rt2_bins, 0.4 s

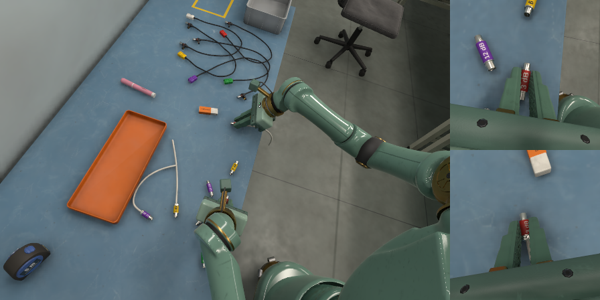R 520 -450 19, 57 10 -81, 17 -99 0, 12. L 485 -183 16, -3 -64 -77, -100 4 0, 12. Camera 528 77 706, 1 -52 -86, -95 -28 16

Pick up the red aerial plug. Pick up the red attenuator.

0 126 154 168 141 129 119 254 138 135 168 125 146 143 254
